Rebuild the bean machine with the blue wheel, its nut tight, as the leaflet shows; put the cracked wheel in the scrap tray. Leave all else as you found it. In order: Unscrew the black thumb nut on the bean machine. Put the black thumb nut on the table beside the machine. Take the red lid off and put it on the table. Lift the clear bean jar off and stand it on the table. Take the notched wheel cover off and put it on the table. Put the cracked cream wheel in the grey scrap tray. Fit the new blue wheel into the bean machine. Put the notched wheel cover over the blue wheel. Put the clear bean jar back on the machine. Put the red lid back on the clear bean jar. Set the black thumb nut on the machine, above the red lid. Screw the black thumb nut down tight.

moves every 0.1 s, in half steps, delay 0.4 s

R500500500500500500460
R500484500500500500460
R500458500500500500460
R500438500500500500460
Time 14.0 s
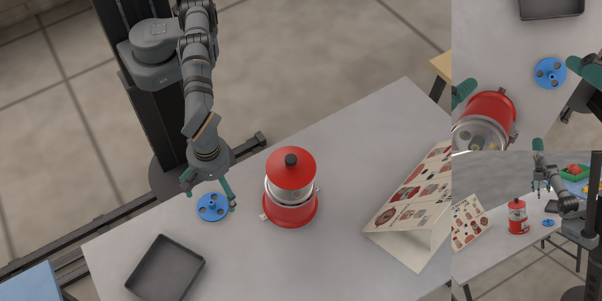C556 R463765392498600497401498489128e460696452

R500430500500500500460
R500436500500500500460
R500446500500500500460
R500464500500500500467
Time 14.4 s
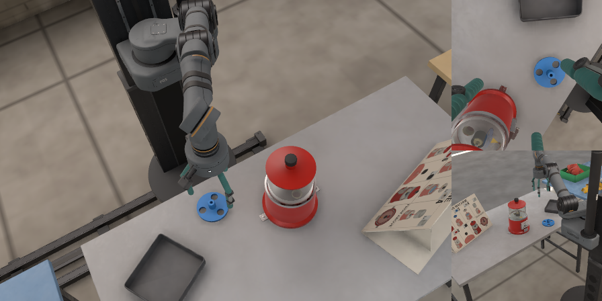C556 R463761392498600497401498489115e460694452

R500484500
hold
hold
hold
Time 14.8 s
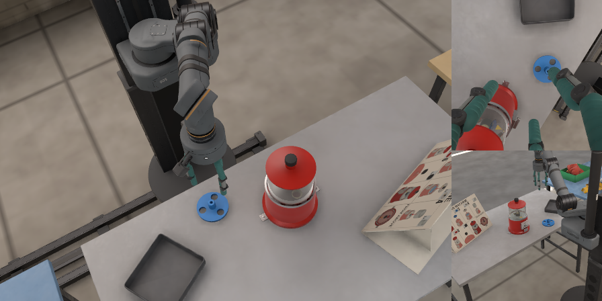C556 R463746392498600496401497489075e460685452

B500505500
B500518500
B500534500
B500545500
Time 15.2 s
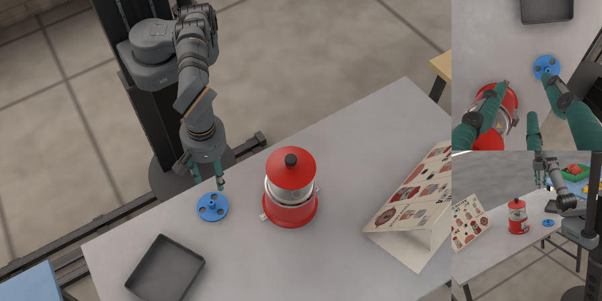C556 R463745392498600496401497489056e460684452

B500547500
B500541500
B500527500
hold
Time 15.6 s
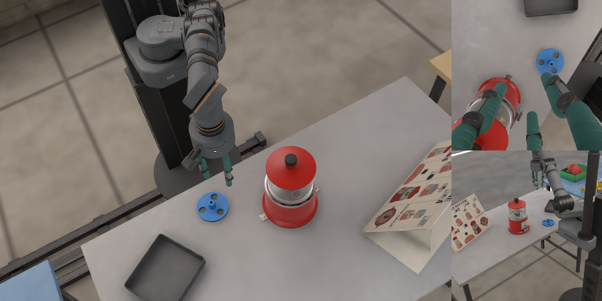C556 R471745396498600497401498489056e466684455

hold
R498500496501496498500 B500500500
R528496501503470499500
R567492507502442501500
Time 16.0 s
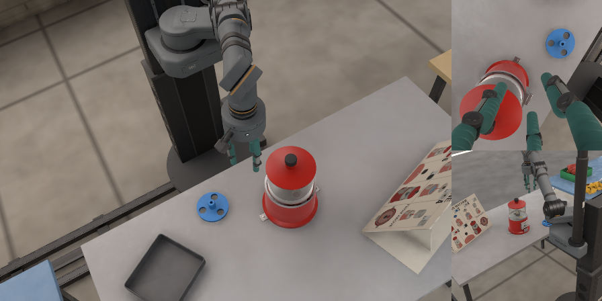C556 R487745404497600496401497489056e482684464

R579490506503426499500
R573490502506422499500
R567490500504426498500
R563490503501436498500
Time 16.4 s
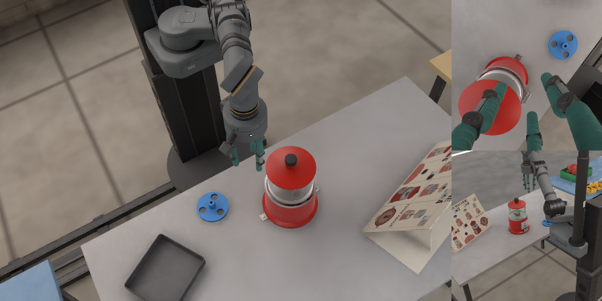C556 R488745404498600497402498480056e484684463

R552492505501450498500
R537494502501464498500
R517498499501480498500
hold
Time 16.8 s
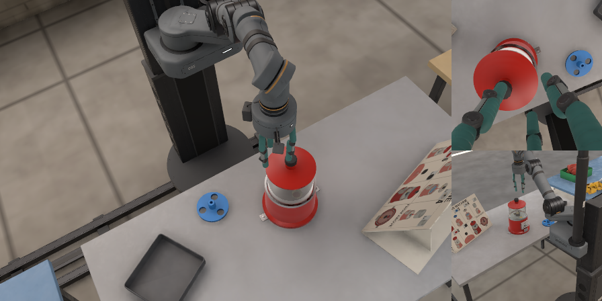C556 R506742404499600499433499426056e491681461

hold
hold
R507526512
R512554522
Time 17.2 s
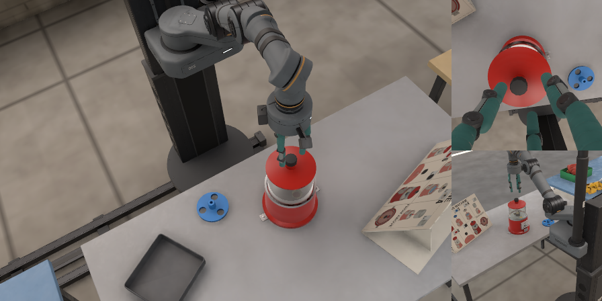C556 R513741405500600500452500412056e494680459

R514564523e513528532
R509560515498500499500e508528524
R501548506e504526512
R497536501
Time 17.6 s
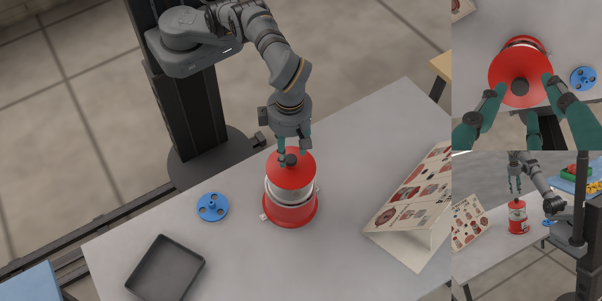C556 R514745407500600501452501412056e495681461

R500518500
hold
hold
R500500500500500500463
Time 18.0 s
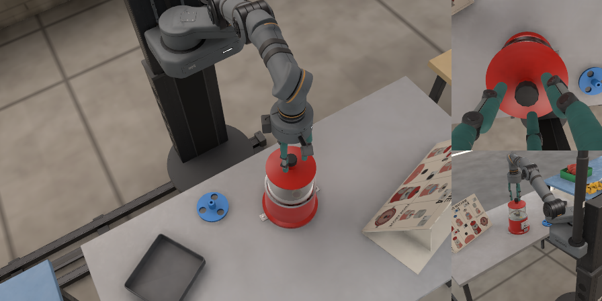C556 R515756410501600500452500412056e497687465

hold
R500500500
hold
hold
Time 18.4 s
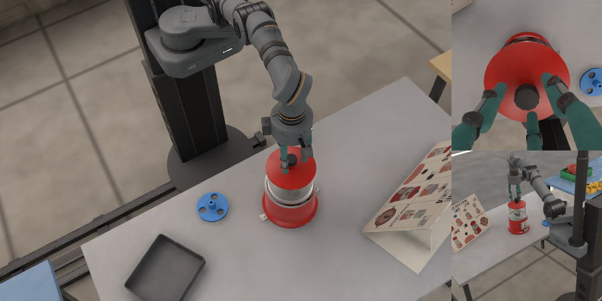C556 R515759410501600500452500412056e497688466

hold
hold
hold
hold
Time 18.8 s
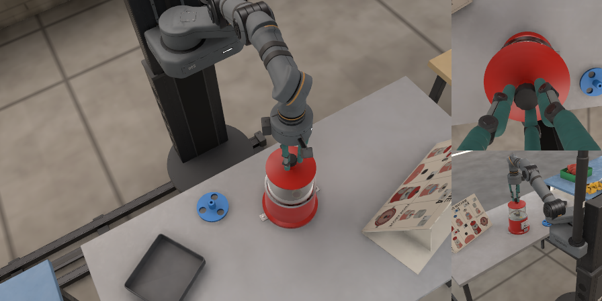C556 R515759410501600500452500412032e497688466

hold
hold
R500500500500494500500
R500498500500458500500
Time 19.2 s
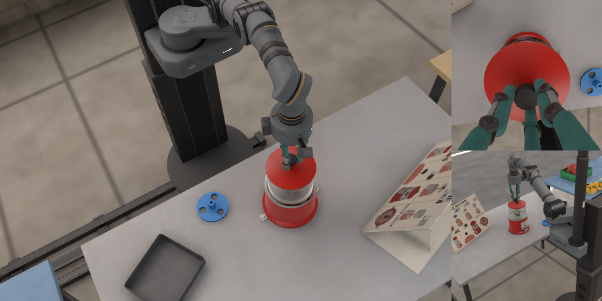C556 R515759410501600500452500412031e497688466

R500498500500416500500
R500498500500400500500
R500498500500398500500
R500498500498398499500
R500498500498398499500
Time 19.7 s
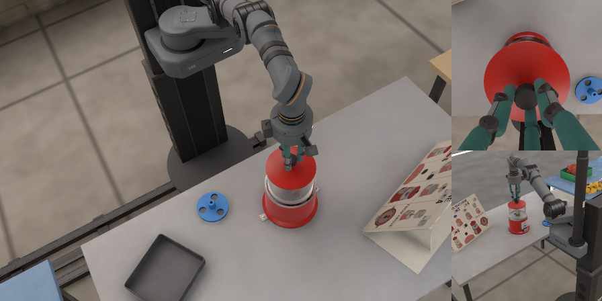C556 R515759410500600500473500404031e497687466

R500498500499398497500e496488500
R500498500499396497500
R500498500499396497500
R500498500499398497500
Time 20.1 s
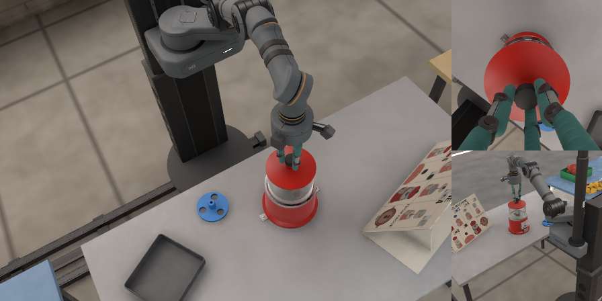C556 R515759410500600500540500408031e497683466

R500498500499398497500
R500498500501398498500e496492500
R500498500501396498500
R500498500501396498500
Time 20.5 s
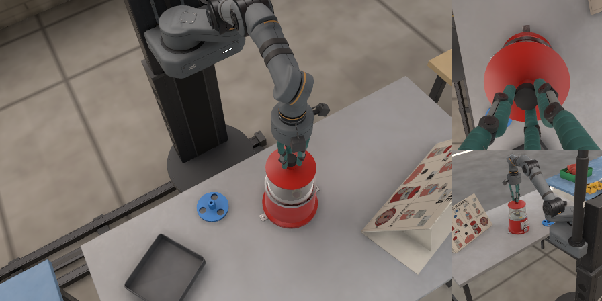C556 R515759410500600500596500473031e496680465

R500498500501398498500
R499498502501398498500
R499498502501398498500e495492497
R497498501501398498500
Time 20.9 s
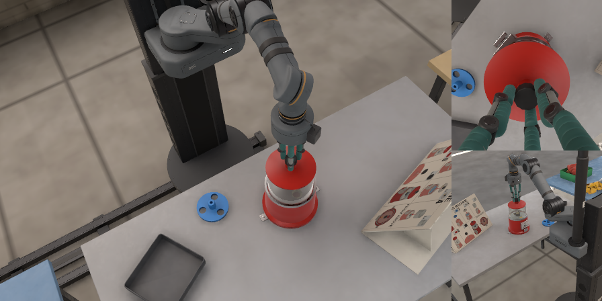C556 R515759410500600500592500540031e495678465

R497498501501396498500
R497498501501396498500
R497498501501398498500
R497498501501398498500
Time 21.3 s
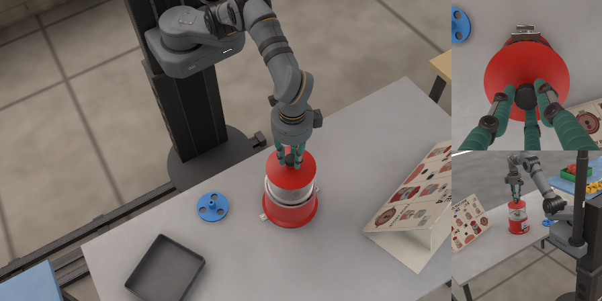C556 R515759410500600499528501596031e495675465

R497498501501398498500e496496495
R497498501501404498500
R497498501501440498500
hold
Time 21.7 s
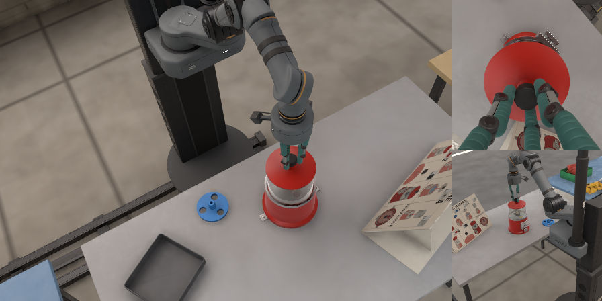C556 R515759410500600499452501587031e493673464

hold
hold
R497498501501500498510
hold
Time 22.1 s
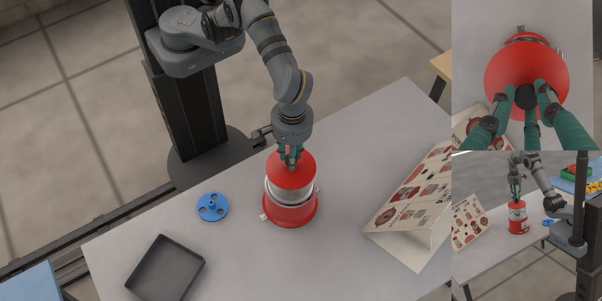C556 R515759410500600499412501548031e493672463

hold
R500500500
hold
hold
R500500500500526500500
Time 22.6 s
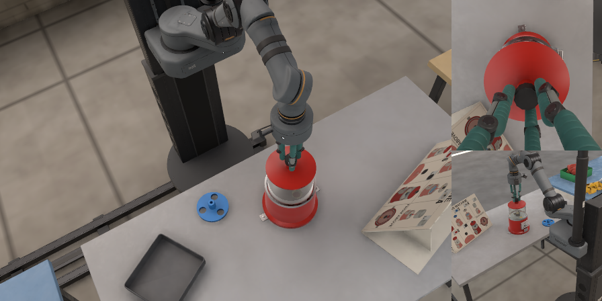C556 R515759410500600499412501548033e493671463

R500500500502570501500
R502500501502598501500
R500500500499606502500
R499500502499608502500
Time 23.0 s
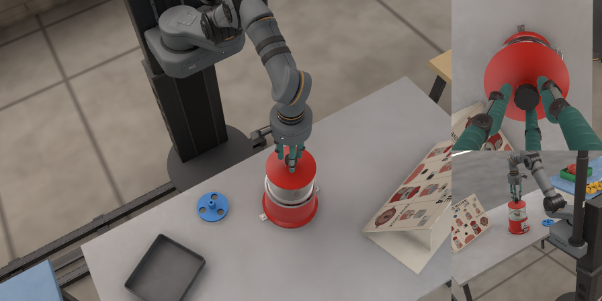C556 R515758410501600500412501548041e492671463

R500500500500608500500e507516504
R501500498502608501500
R500500500502608501500
R500500500500606500500
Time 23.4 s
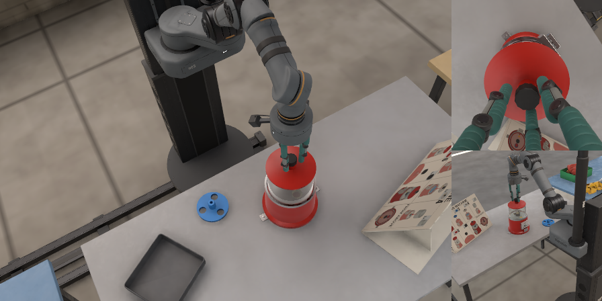C556 R515758410501600500450500587041e493673463

R500500500500606500500
R502500501500608500500
R500502500500608500500e505516508
R500500500500608500500
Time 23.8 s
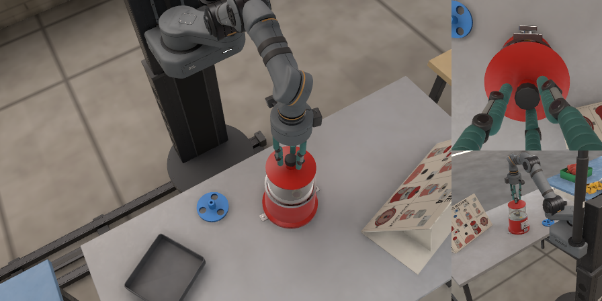C556 R515758410500600500540500592041e494676464

R500500500502608501500
R500500500502606501500
R499500497499606502500
R500500500499608502500
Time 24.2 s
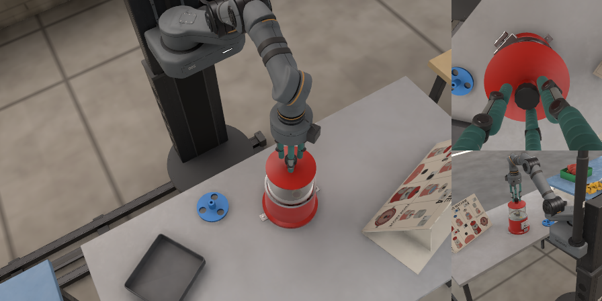C556 R515759410501600500594499533041e495678465

R502500501500608500500e503518502
R500500500500608500500
R500500500502608501500
R500500500502606501500
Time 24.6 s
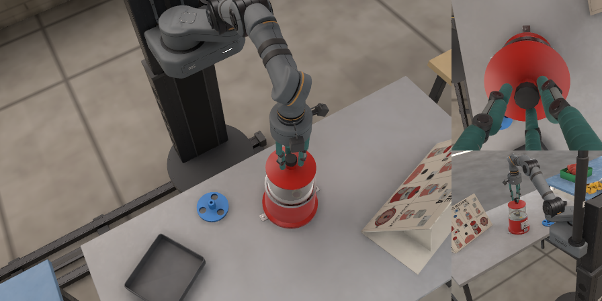C556 R515759409501600500589499454041e496681465

R500500500500606500500e504522498
R500500500499608502500
R502500501501608503500
R502502501502608501500
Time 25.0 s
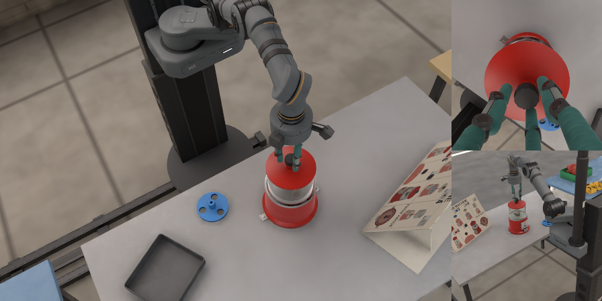C556 R515758410501600500526500403041e496684466

R499502497500608500500
R498500499500608500500
R501498503500606500500
R500500500502582501500e502522497
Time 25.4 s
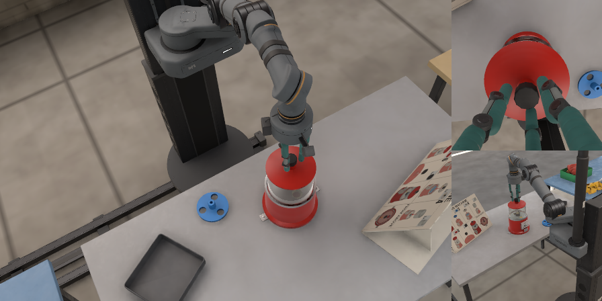C556 R515758410500600500456500410041e497688466

R500502500502540501500
hold
R500500500
R500498500500498500477
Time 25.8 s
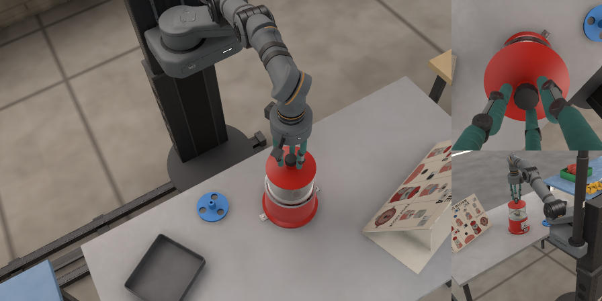C556 R515758410501600500402501481041e497691466

hold
hold
hold
hold
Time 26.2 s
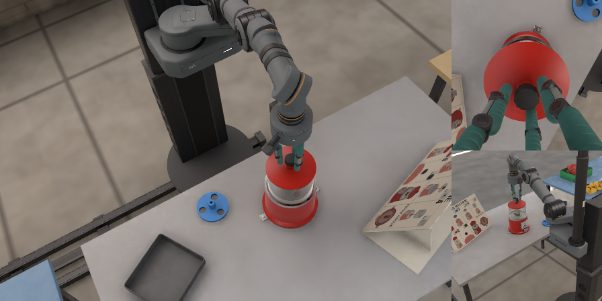C556 R515759410501600500400501499041e497693465

hold
hold
hold
R500500500500476500500
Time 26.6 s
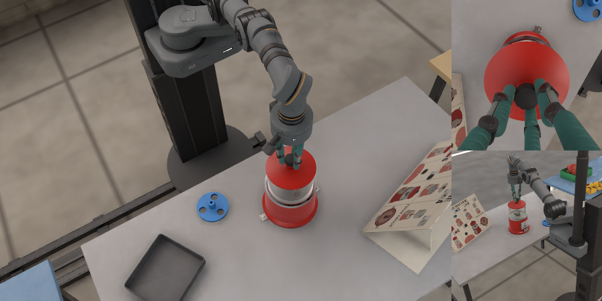C556 R515758410501600500400501498032e497693465

R500500500500432500500
R500498500498402499500
R500498500498394499500
R500496500498392499500
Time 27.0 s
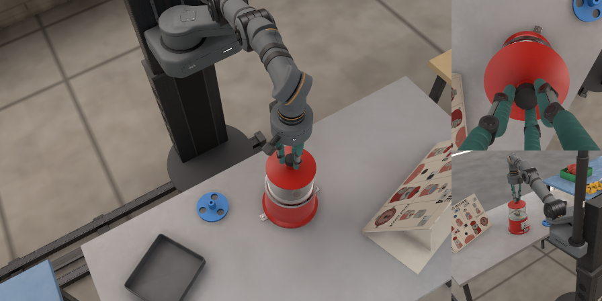C556 R515758410501600500400501498031e497693465

R500496500498392499500
R500496500499392497500
R500494500499392497500e496484500
R500494500499392497500
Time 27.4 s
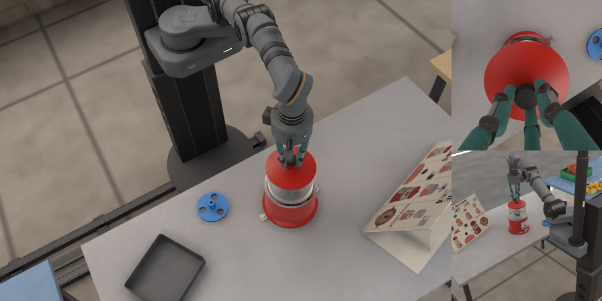C556 R515758410500600500421500438031e497689466

R500494500499392497500
R500494500499392497500
R500494500499394497500
R500494500499394497500e496488500
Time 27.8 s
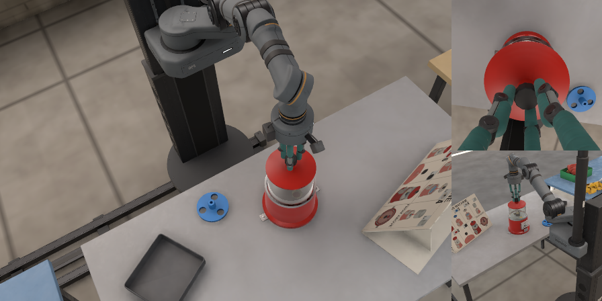C556 R515758410500600500492500400031e497685466

R500494500501392498500
R500494500501392498500
R500494500501392498500
R500494500501392498500
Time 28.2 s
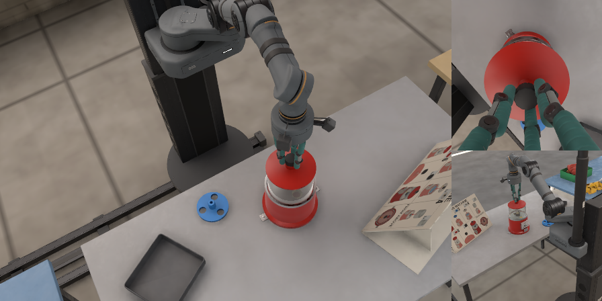C556 R515758410500600500567500426031e496681466

R498494499501392498500e494490498
R498494499501392498500
R498494499501392498500
R500494500501392498500
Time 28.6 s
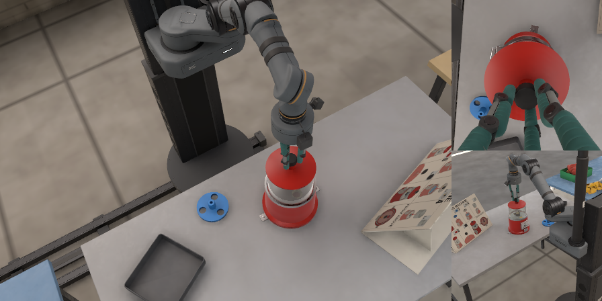C556 R515758410500600499600500499031e496679465

R500494500501392498500
R499494502501392498500
R497494501501392498500e495494497
R497494501501394498500
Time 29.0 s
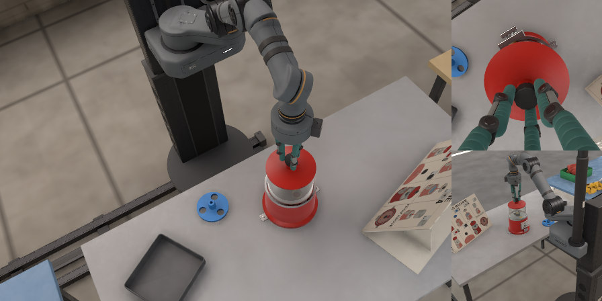C556 R515758410500600499569500573031e495676465

R497494501500394500500
R497494501498392499500
R497494501499392497500
R497494501501416498500
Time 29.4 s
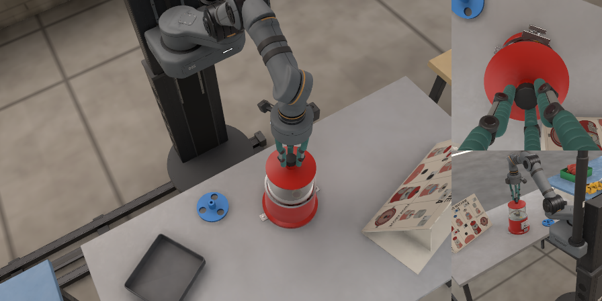C556 R515758410500600500493500600031e494674464

R497494501500460500500
hold
hold
R497494501501500498511
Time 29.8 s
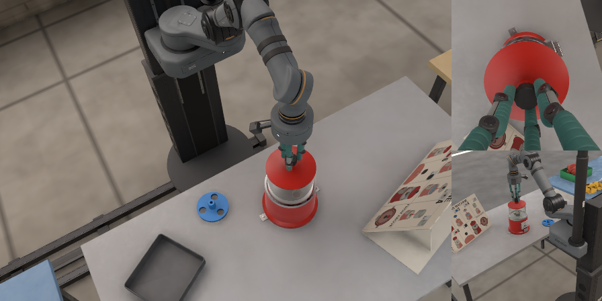C556 R515758410500600500422500563031e493671463

hold
hold
hold
R503504502500508500500
